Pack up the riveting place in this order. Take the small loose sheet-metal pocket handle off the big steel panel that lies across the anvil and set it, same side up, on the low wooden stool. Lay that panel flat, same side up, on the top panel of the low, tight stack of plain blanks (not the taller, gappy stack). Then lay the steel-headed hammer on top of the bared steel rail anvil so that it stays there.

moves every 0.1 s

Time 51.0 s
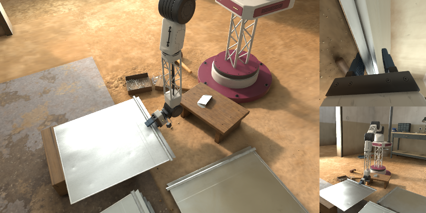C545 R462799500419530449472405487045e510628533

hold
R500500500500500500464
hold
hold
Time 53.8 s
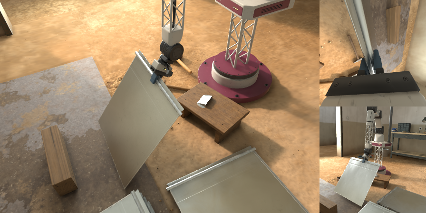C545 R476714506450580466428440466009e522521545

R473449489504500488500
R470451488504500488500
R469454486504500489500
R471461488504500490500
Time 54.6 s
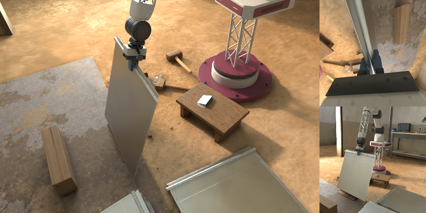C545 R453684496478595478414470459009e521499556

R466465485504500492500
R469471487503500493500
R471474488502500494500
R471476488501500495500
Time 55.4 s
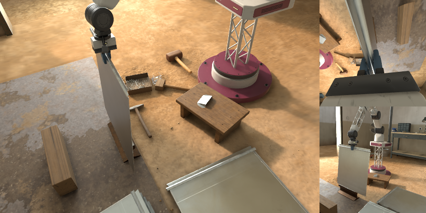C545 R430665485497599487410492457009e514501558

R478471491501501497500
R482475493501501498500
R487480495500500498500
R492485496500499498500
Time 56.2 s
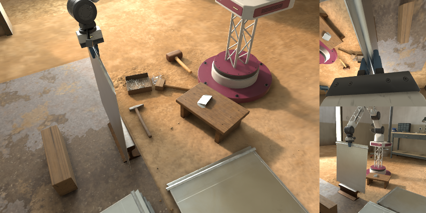C545 R421653480504600491410500457008e512502558

R499495500498500500500
hold
hold
R502496497
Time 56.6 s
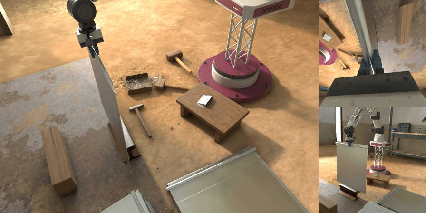C545 R421653480504599490410500457008e512502559

R505496493
R510495488499500500500
R514495484
R520494476502500499500
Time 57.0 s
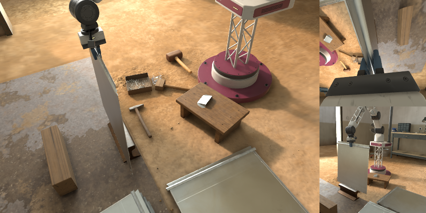C545 R425653476504599490409500458008e514501556

R525494469
R530493463
R534494459
R536493456
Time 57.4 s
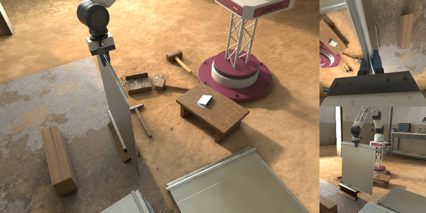C545 R438652462504599490409500458008e521501549

R537493455
R537493455
R537494455
R537494455
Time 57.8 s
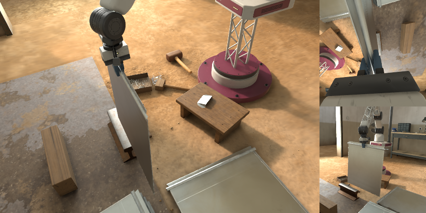C545 R452651446505599491409500458008e530502540

R537495455
R537495455
R537495454
R537495455498499500500
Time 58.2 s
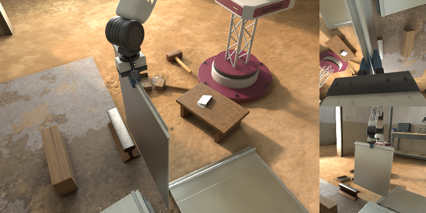C545 R469651427504600492409500458008e539504530

R537496455
R537496455
R537496455
R537497455
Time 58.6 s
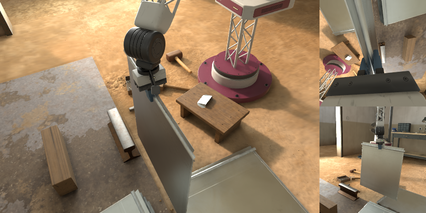C545 R487651407504600492409500458008e548509521

R537497455
R537497455
R537498455
R537498454
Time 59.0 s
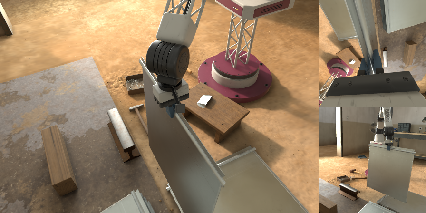C545 R502651391504600492409500458008e557516511

R537499454
R536501455
R536506457
R532513461
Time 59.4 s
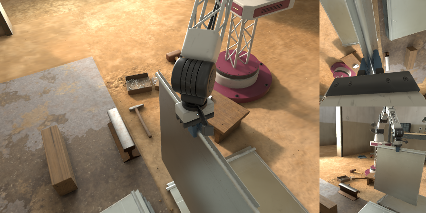C545 R520654370504600491409500458008e566526501

R528520466
R521527474
R515531481
R510535488
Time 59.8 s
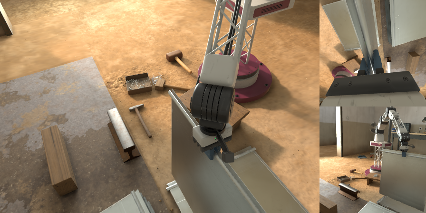C545 R530666358504599490410500457008e570540493

R507536493
R502533497
R500528499
R499520501
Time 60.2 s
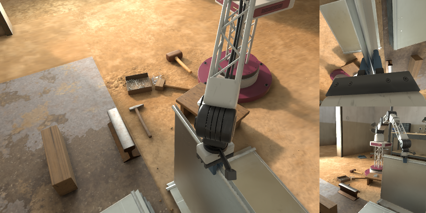C545 R533680356505599490410500457008e571551489

R499514501
R499509501
R499507500
R499505500
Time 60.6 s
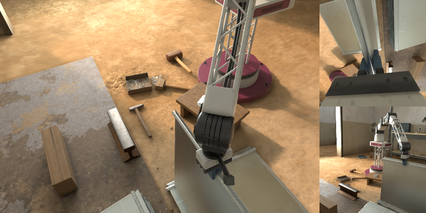C545 R533687356505599490410500457008e570556488

R500504501501500501500
R500501500
hold
hold
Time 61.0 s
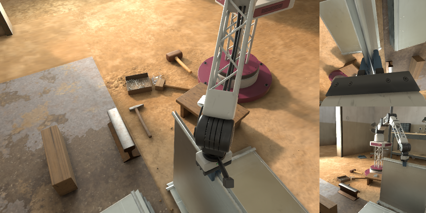C545 R532690356504600491410500457008e570558488

hold
R504497502
R509498504499500502500
R517498507498500503500
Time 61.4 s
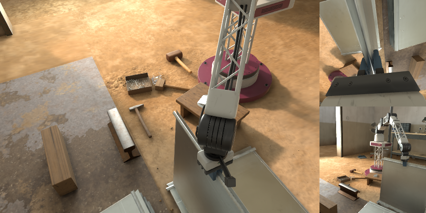C545 R534690357503599490410498457008e571556488

R523499510498500505500e515477500
R528500512497500506500e518475500
R531501513497500506500e521476501
R536505515497500508500e524476501
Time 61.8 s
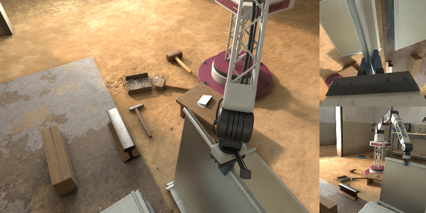C545 R543691361496599486410491458008e578546489

R542507517497500509500
R546510520496500511500
R549513521496500511500
R550516521496500512500
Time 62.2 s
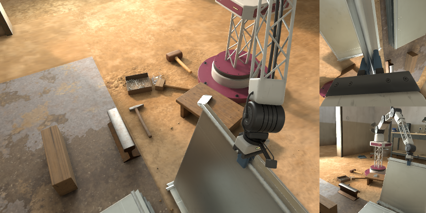C545 R560694369483596480412476459008e592537490

R549518521496500512500
R547519521496499512500
R545521520496500512500
R544523520496500512500
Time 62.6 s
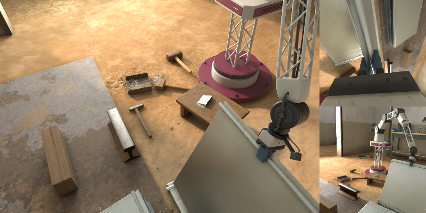C545 R582704380466590472418457462008e607537492

R544525520496500513500
R543528520495500513500
R542530519495500513500
R540532518495500513500
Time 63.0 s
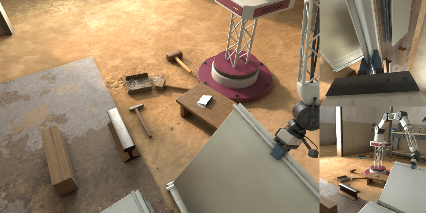C545 R598715388453581466426443465009e622547494

R538535518495500513500e535534497
R535539517495500513500
R532544516495500513529
R528546514495500513500
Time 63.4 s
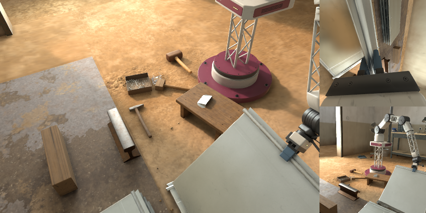C545 R615733396438567459439426471009e637563493

R525548513495500512500
R522551511497500508500
R519554509498500504500
R516554507
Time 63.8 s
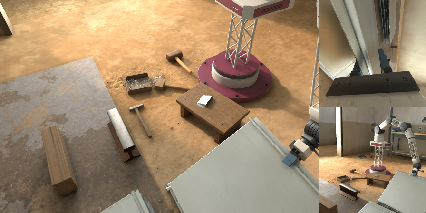C545 R624754401431557456448418475038e646586492

R514555507
R513556506
R511557505
R511554504
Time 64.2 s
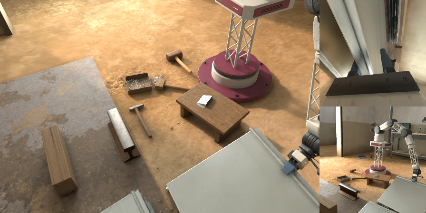C545 R630778404430556456449418476039e651609492

R510551504
R508544504
R506536503
R505529501
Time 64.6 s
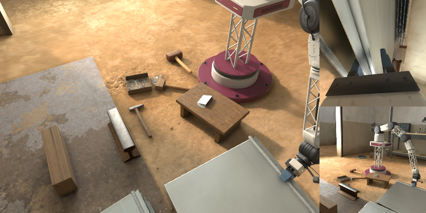C545 R633795406430556456449418476039e653628494

R505528502
R504526502
R503525501e502523500
R502521501
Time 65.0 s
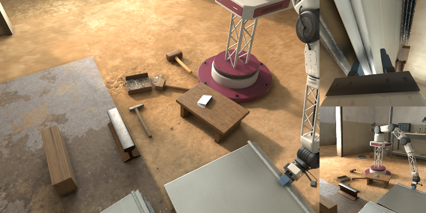C545 R635809407430557456449418476039e654639495

R503517501
R506513502
R510509504
R513505506
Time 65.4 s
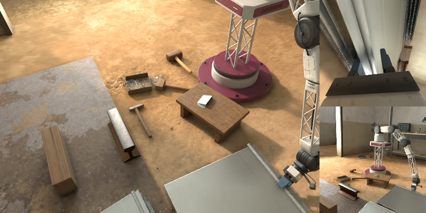C545 R637815408431557456448418476038e656646496

R516502506
R516501506
R515502506
R516499507
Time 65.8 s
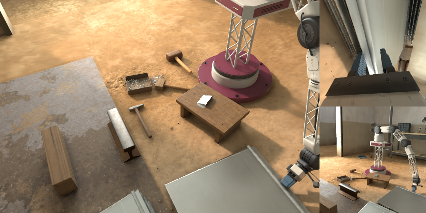C545 R644817410431557455448418476039e660647498

R516496507
R514493505
R509496505
R505497503
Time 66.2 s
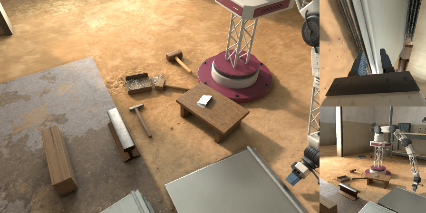C545 R649814413431557455448418476038e664644498

hold
hold
hold
R499493501
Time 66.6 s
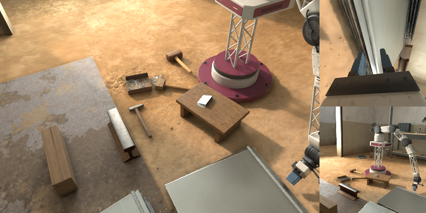C545 R650814413431557456448418476038e664644498

R498485502501501500500
R495471504502501500500
R490461510503501501500
R482455517505503500500e494440484
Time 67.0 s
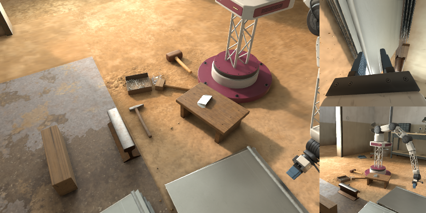C545 R647801416430558458448419474038e664631496

R475456528507506498500e490437483
R468460538508509496500
R464467547510512495500
R461474553511514494500
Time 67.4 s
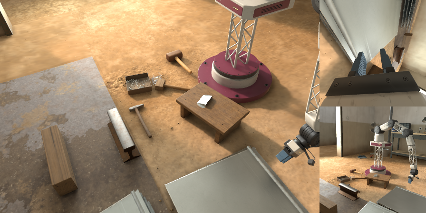C545 R632785432429566475440425471038e658606491

R461479556511515493500
R463484559510516491500
R464487560510517490522
R465489562510518490500
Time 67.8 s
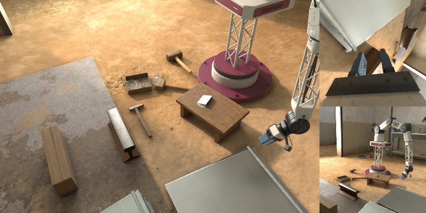C545 R618779453434575498427436475038e645590490

R466490562509519490500
R467491562507520489500
R467492562506521488500e451477497
R467493561505523487500
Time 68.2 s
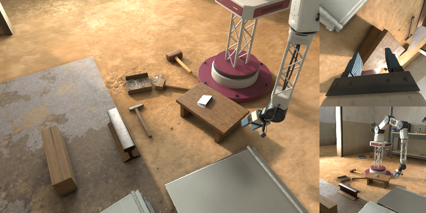C545 R601775481452584525412452494060e627579489

R466495561504524487500
R464496559502525488500
R462497557501526488500
R460497551499527489500
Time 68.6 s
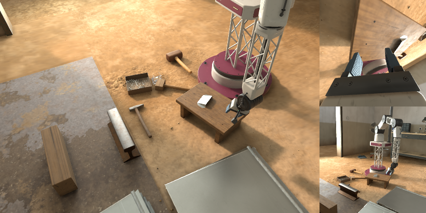C545 R585773504480589540409468526060e600573490

R459499546497526491500
R457501539496524493500
R455503535495523495500
R452504532495521496500
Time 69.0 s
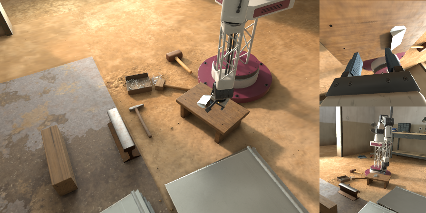C545 R568774518501592538419478555060e567571497

R449505529494519497500
R447506527494518498500
R444507526494517499500
R441509527494515500500
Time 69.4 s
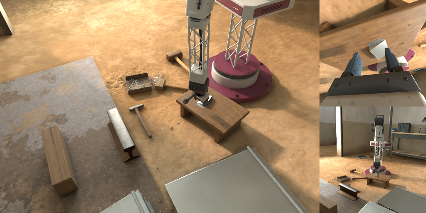C545 R546776529514595528436487576060e536572511

R439510527494512501500e435507543
R439511526495510501500
R439511527496508501500
R439512527496505502500
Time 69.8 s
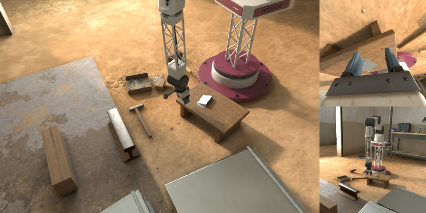C545 R516781540518597517450494586060e509576529

R439513527496503503500
R440515527496503503500
R440516527496502503500
R440516526496502503500
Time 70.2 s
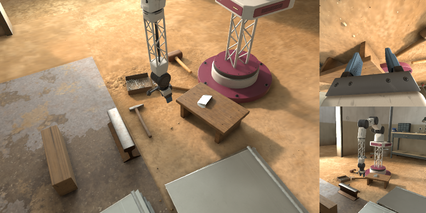C545 R490787551515598511453497588060e491581548

R440518526496502504500
R439519525496501505500
R440521525497501505500
R441523525497501505500
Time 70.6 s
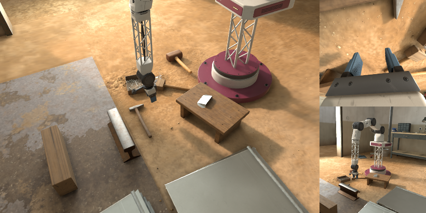C545 R464796560509599505456500590060e478590565

R442526525497502506500
R444527524498502506500
R452527521498502505500
R461525516498502504500
